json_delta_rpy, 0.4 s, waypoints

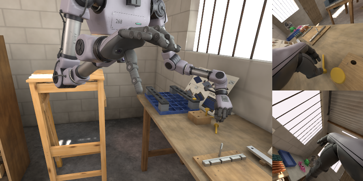R 484 -288 425, 83 -5 -56, 56 16 81, 96, tips 15 -12 123, 26 105 124, 5 106 125, -16 106 122, -40 102 103. L 436 373 62, -1 -6 -100, -64 77 -4, 21, tips 15 -29 124, 22 -65 125, 5 -65 125, -11 -40 65, -27 -38 59. Base. Camera 690 -540 482, -68 67 -31, 69 72 3

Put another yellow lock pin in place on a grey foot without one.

{"right": {"position": {"x": 0.3, "y": -0.2, "z": 0.2}, "rotation": {"roll": -0.1, "pitch": 0.0, "yaw": -0.1}, "thumb": {"thumb_x": 0.0, "thumb_y": 0.1, "thumb_z": 0.0}, "index": {"index_x": 0.0, "index_y": -0.1, "index_z": 0.0}, "middle": {"middle_x": 0.0, "middle_y": -0.1, "middle_z": 0.0}, "ring": {"ring_x": 0.0, "ring_y": -0.1, "ring_z": 0.0}, "little": {"little_x": 0.0, "little_y": -0.1, "little_z": 0.0}}, "left": {"position": {"x": 5.1, "y": -11.6, "z": -0.3}, "rotation": {"roll": -2.0, "pitch": 2.7, "yaw": 34.8}, "thumb": {"thumb_x": -0.1, "thumb_y": -0.5, "thumb_z": 0.2}, "index": {"index_x": 0.0, "index_y": -0.3, "index_z": -0.2}, "middle": {"middle_x": 0.0, "middle_y": -0.1, "middle_z": 0.0}, "ring": {"ring_x": -0.2, "ring_y": 0.0, "ring_z": 0.1}, "little": {"little_x": -0.2, "little_y": 0.4, "little_z": -0.3}}, "base": {"forward": -0.1, "left": 0.0, "turn_left": 0.0}}
